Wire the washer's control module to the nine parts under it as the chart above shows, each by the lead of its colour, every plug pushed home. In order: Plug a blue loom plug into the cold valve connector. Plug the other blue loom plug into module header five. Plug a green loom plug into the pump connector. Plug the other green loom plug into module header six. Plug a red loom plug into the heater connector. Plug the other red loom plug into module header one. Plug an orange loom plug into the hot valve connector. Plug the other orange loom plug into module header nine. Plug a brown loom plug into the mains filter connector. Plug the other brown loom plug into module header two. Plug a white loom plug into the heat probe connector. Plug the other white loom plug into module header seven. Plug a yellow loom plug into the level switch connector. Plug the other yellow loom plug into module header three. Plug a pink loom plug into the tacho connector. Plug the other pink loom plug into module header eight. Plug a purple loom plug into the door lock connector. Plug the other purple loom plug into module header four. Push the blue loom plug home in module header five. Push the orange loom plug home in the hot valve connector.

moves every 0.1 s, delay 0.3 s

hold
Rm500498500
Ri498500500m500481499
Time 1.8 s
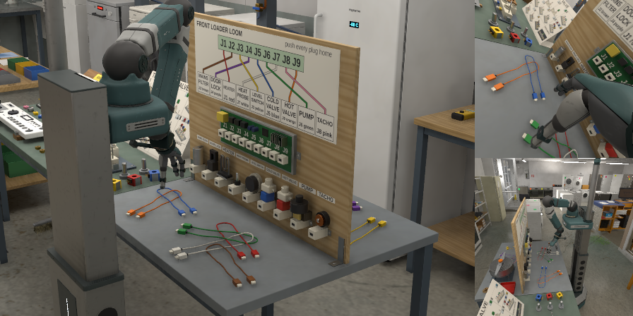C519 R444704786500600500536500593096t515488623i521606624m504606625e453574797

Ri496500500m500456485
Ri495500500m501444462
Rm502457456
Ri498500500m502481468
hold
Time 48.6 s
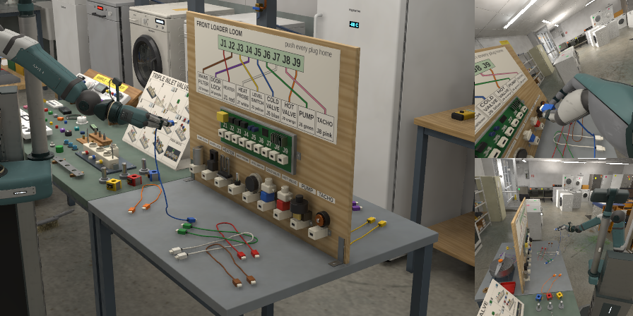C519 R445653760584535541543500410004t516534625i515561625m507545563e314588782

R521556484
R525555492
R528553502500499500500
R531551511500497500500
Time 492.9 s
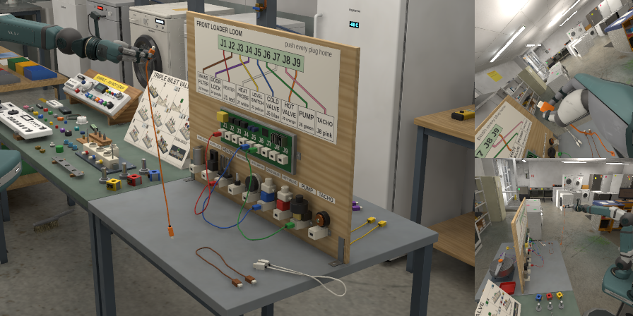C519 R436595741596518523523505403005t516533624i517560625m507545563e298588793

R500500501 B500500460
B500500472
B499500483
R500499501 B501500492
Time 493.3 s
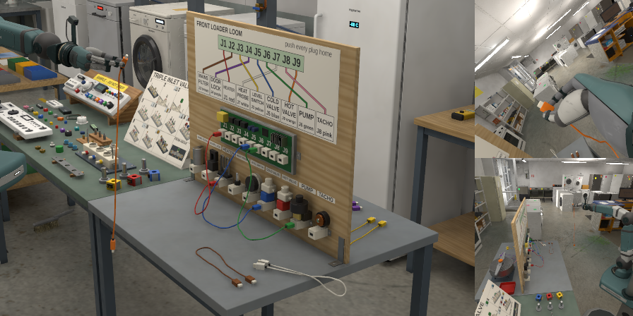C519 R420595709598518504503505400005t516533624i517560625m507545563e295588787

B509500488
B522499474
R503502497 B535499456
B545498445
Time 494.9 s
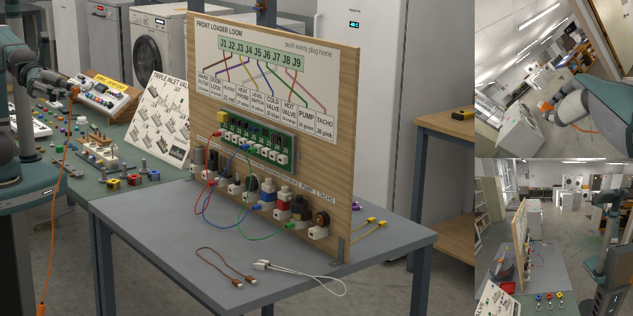C519 R406595633592518465463505407005t517533624i517560625m507545563e322588755

hold
hold
hold
hold
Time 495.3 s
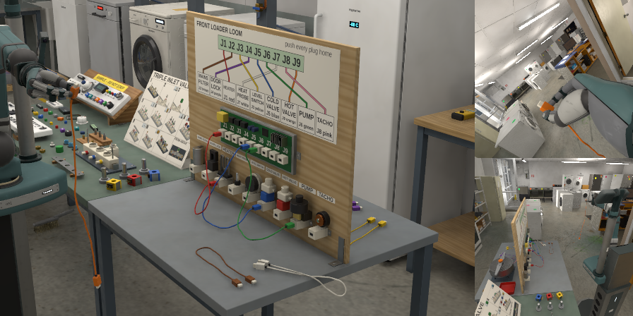C519 R406594634592518465463505407005t517533624i517560625m507545563e322588755

B500500500
hold
hold
hold
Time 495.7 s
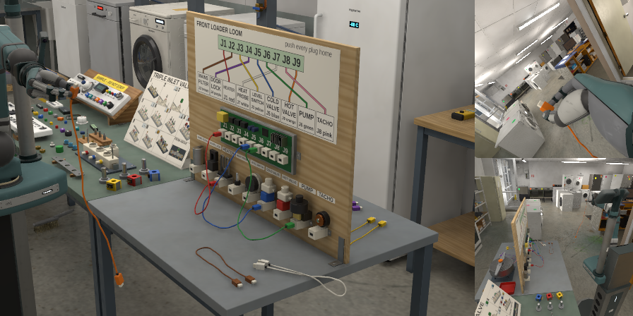C519 R406594634592518464463505407005t517533624i517560625m507545563e322588755

hold
hold
hold
hold
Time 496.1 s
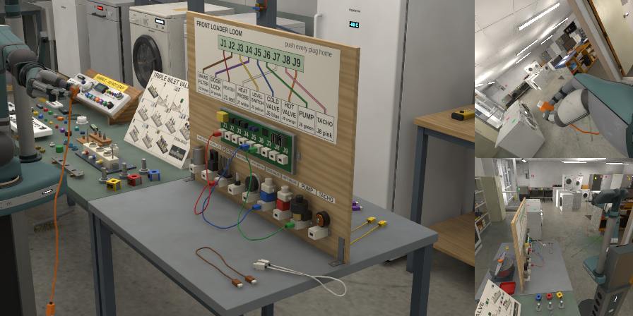C519 R406594634592518464463505407005t517533624i517560625m507545563e322588755

hold
hold
hold
hold
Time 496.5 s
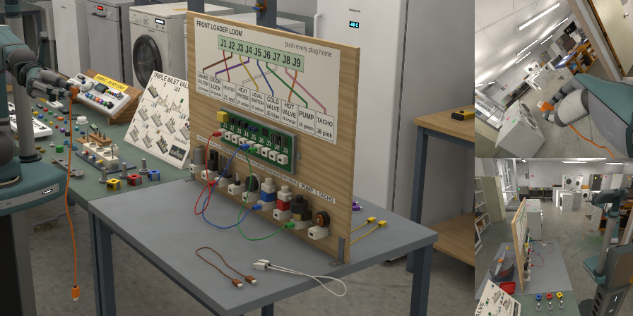C519 R406594634592518464463505407005t517533624i517560625m507545563e322588755

hold
hold
hold
hold
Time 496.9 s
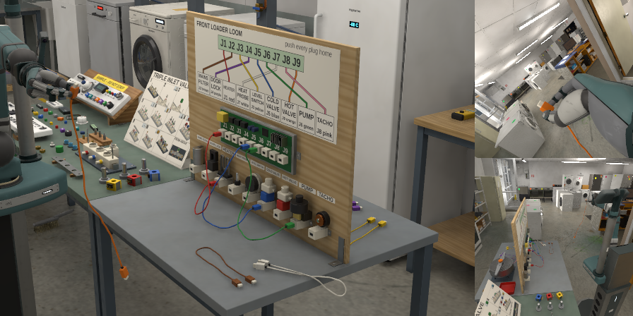C519 R406594634592518464463505407005t517533624i517560625m507545563e322588755

hold
hold
hold
hold
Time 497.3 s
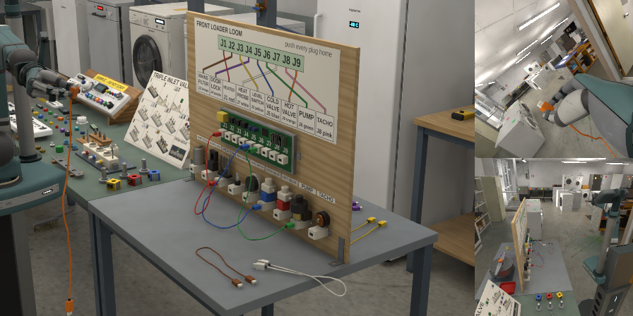C519 R406594634592518464463505407005t517533624i517560625m507545563e322588755

hold
hold
hold
hold
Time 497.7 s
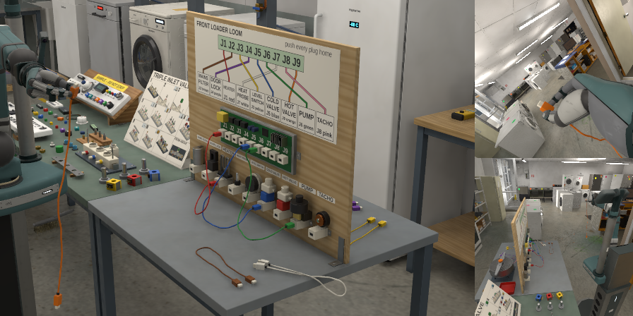C519 R406594634592518464463505407005t517533624i517560625m507545563e322588755

hold
hold
hold
hold
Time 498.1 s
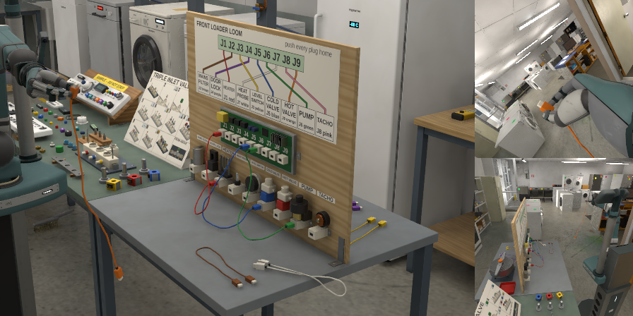C519 R406594634592518464463505407005t517533624i517560625m507545563e322588755

Rt501517495i502481493
hold
hold
hold
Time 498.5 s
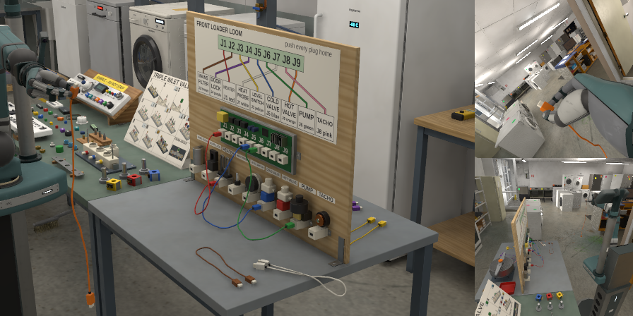C519 R406594634592518464463505407005t517533624i517560625m507545563e322588755

hold
hold
hold
hold
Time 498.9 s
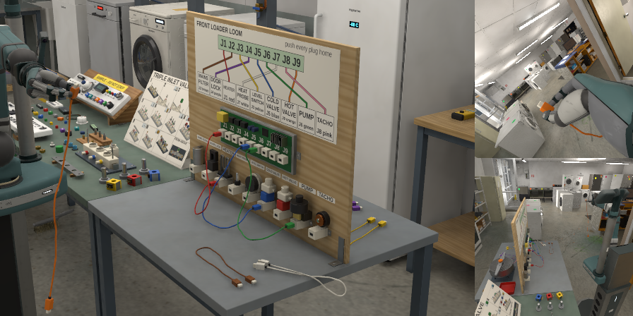C519 R406594634592518464463505407005t516532625i516559625m507545563e322588755

hold
hold
hold
hold
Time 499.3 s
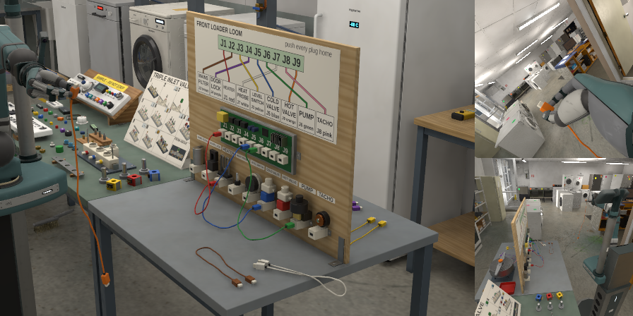C519 R406594634592518464463505407005t516532625i516559625m507545563e322588755

hold
hold
hold
hold
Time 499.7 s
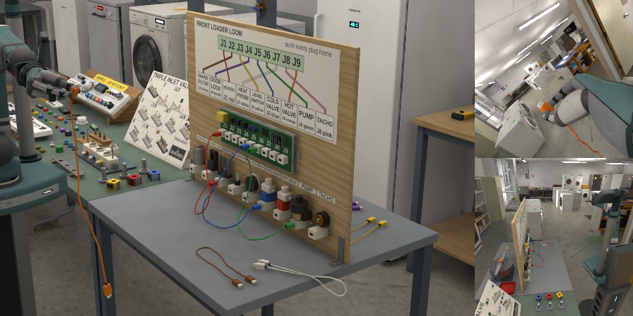C519 R406594634592518464463505407005t516532625i516559625m507545563e322588755

hold
hold
hold
hold
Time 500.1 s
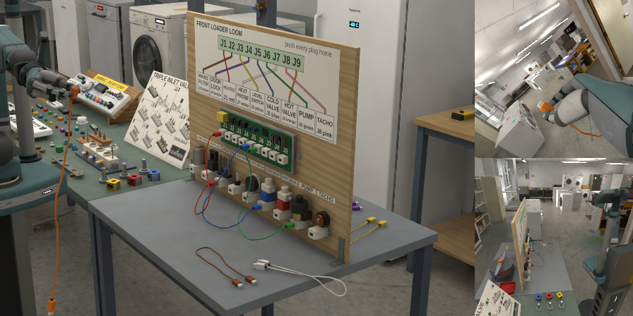C519 R406594634592518464463505407005t516532625i516559625m507545563e322588755

hold
hold
hold
hold
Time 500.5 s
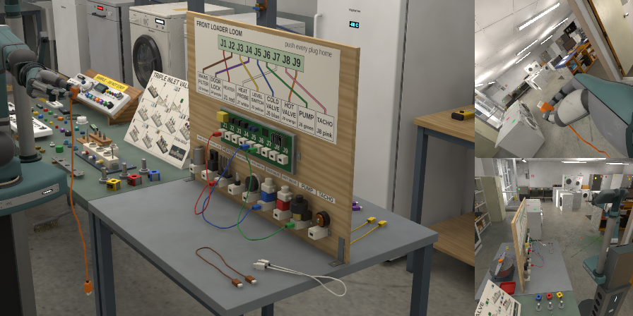C519 R406594634592518464463505407005t516532625i516559625m507545563e322588755

hold
hold
hold
hold
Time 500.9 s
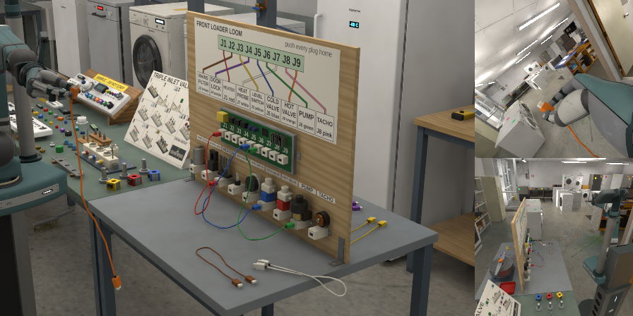C519 R406594634592518464463505407005t516532625i516559625m507545563e322588755

hold
hold
hold
hold
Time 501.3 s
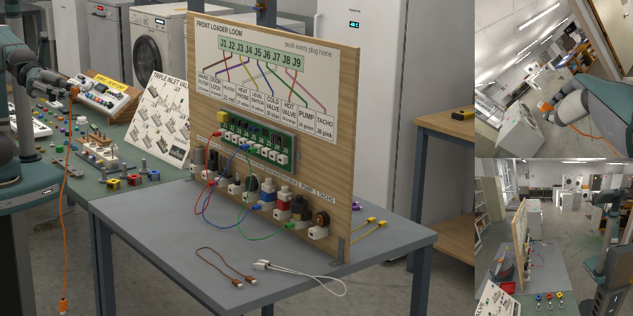C519 R406594634592518464463505407005t516532625i516559625m507545563e322588755

hold
hold
hold
hold
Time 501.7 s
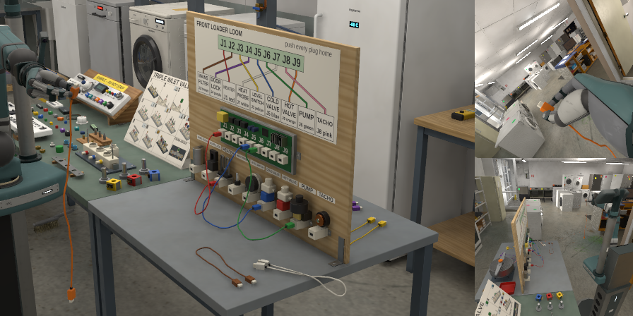C519 R406594634592518464463505407005t516532625i516559625m507545563e322588755

hold
hold
hold
hold
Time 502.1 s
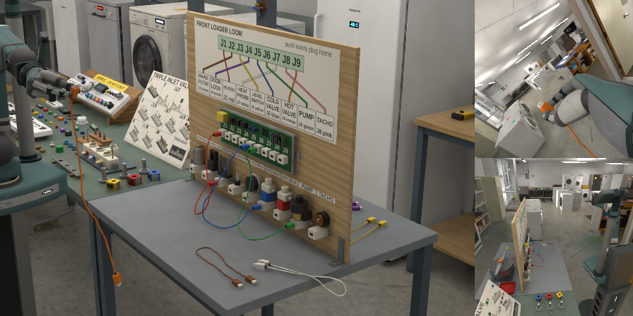C519 R406594634592518464463505407005t516532625i516559625m507545563e322588755

hold
hold
hold
hold
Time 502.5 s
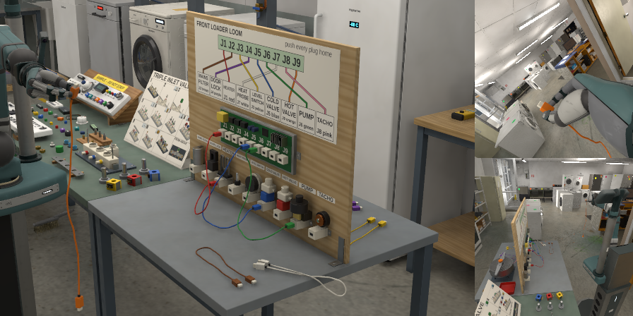C519 R406594634592518464463505407005t516532625i516559625m507545563e322588755

hold
Rt501518494i503482493
hold
hold
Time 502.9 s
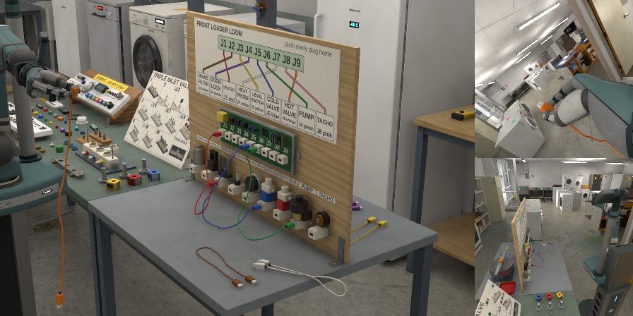C519 R406594634592518464463505407005t516532625i516559625m507545563e322588755

hold
hold
hold
hold
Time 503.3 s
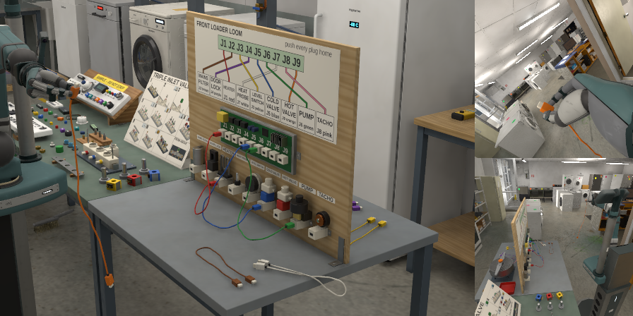C519 R406594634592518464463505407005t515532624i518559626m507545563e322588755

hold
hold
hold
hold
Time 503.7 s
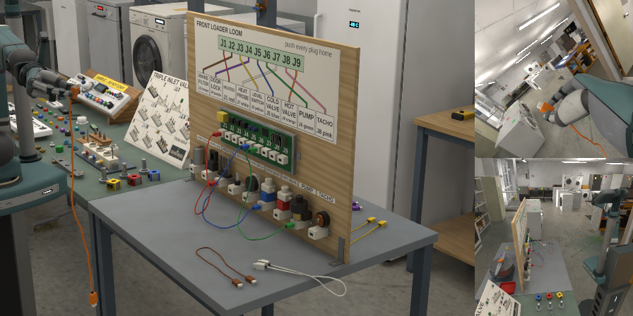C519 R406594634592518464463505407005t515532624i518559626m507545563e322588755

hold
Rt504518494
hold
hold
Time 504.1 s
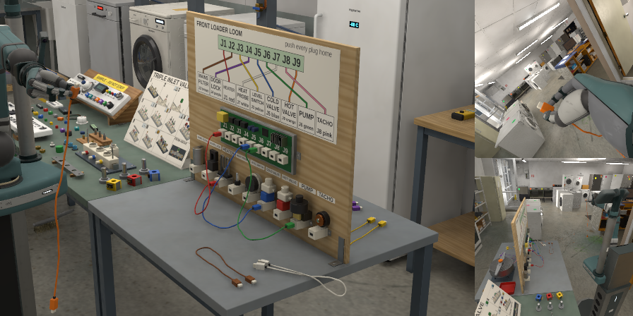C519 R406594634592518464463505407005t515532624i518559626m507545563e322588755

hold
hold
hold
hold
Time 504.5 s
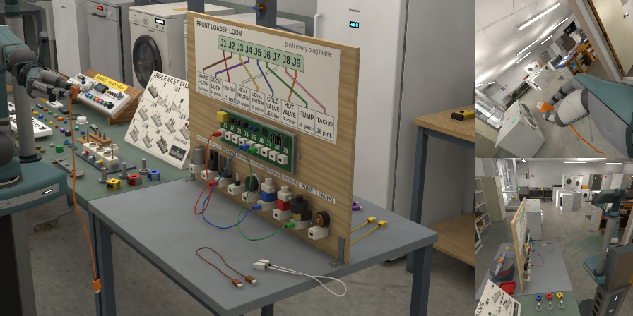C519 R406594634592518464463505407005t516532624i518559626m507545563e322588755

hold
hold
hold
hold
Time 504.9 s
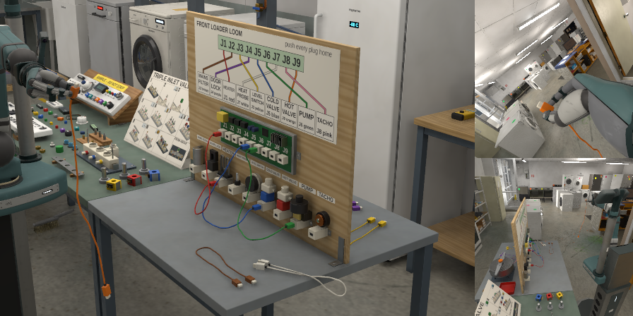C519 R406594634592518464463505407005t516532624i518559626m507545563e322588755

hold
hold
hold
hold
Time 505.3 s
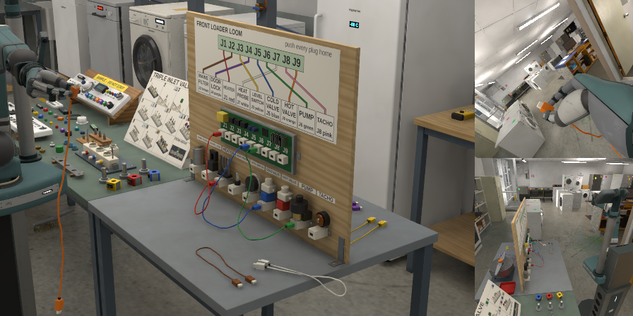C519 R406594634592518464463505407005t516532624i518559626m507545563e322588755

hold
hold
hold
Rt504518494
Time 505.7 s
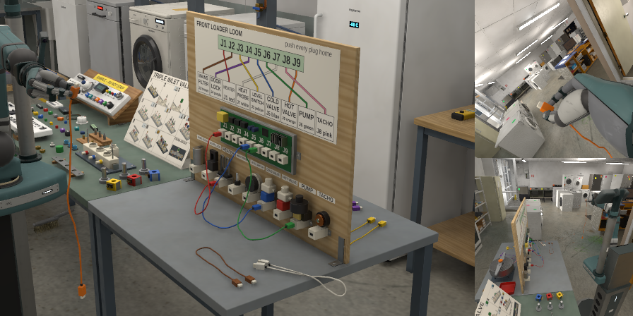C519 R406594634592518464463505407005t516532624i518559626m507545563e322588755

hold
hold
hold
hold
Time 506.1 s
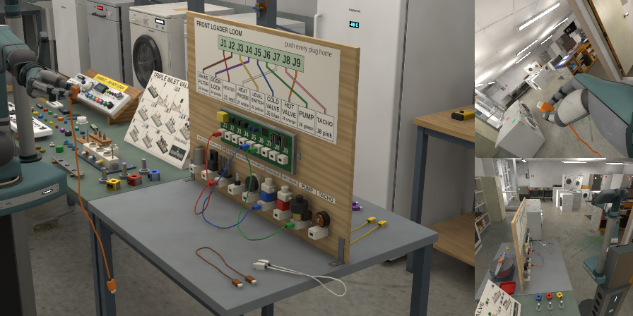C519 R406594634592518464463505407005t517532624i518559626m507545563e322588755

hold
hold
hold
hold
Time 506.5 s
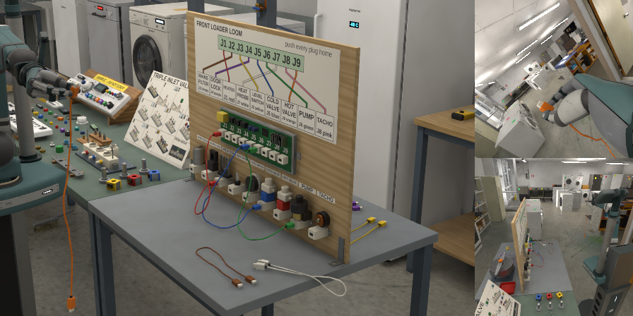C519 R406594634592518464463505407005t517532625i518559626m507545563e322588755

hold
hold
hold
hold
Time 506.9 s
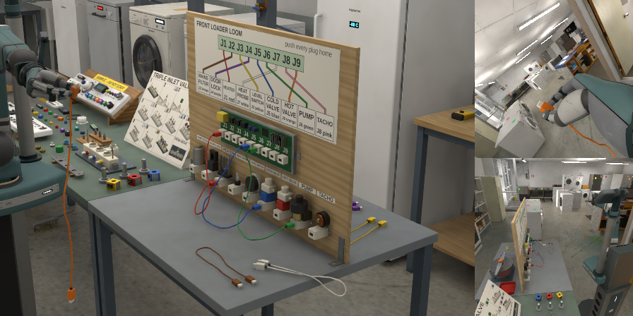C519 R406594634592518464463505407005t517532625i518559626m507545563e322588755

hold
hold
hold
hold
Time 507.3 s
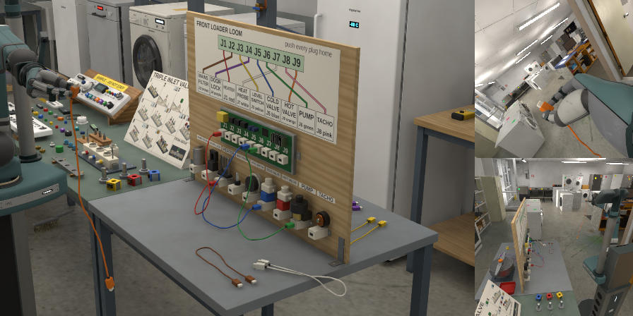C519 R406594634592518464463505407005t517532625i518559626m507545563e322588755

hold
hold
hold
hold
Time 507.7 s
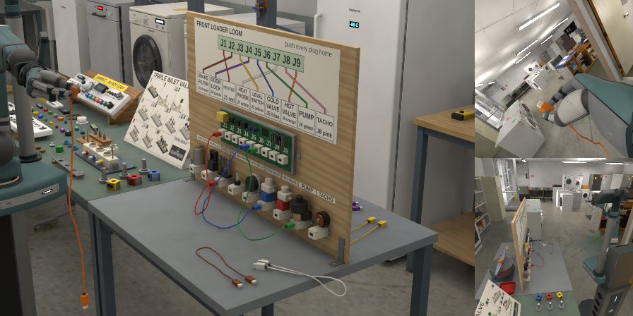C519 R406594634592518464463505407005t517532625i518559626m507545563e322588755

hold
hold
hold
hold
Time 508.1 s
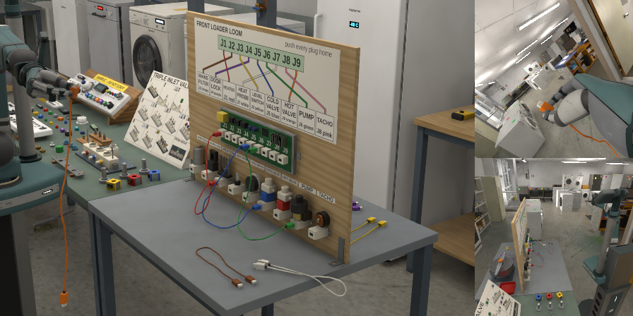C519 R406594634592518464463505407005t517532625i518559626m507545563e322588755

hold
hold
hold
hold
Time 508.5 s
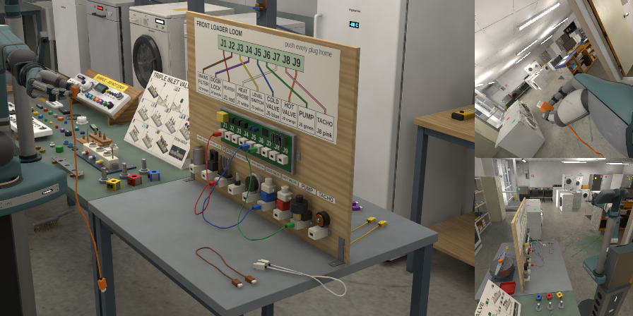C519 R406594634592518464463505407005t517532625i518559626m507545563e322588755

hold
hold
hold
hold
